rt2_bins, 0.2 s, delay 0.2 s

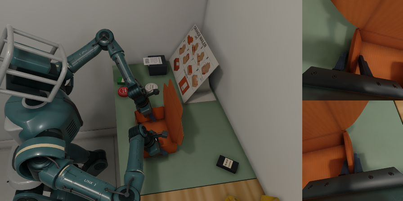R 507 -121 24, 57 0 -82, 1 -100 1, 9. L 502 101 24, 41 -1 -91, 0 -100 1, 36. Base. Camera 312 -720 991, 15 69 -71, 98 -21 1

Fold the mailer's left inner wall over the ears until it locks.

0 128 128 128 128 128 128 241 128 128 128 128 128 129 250 128 128 128
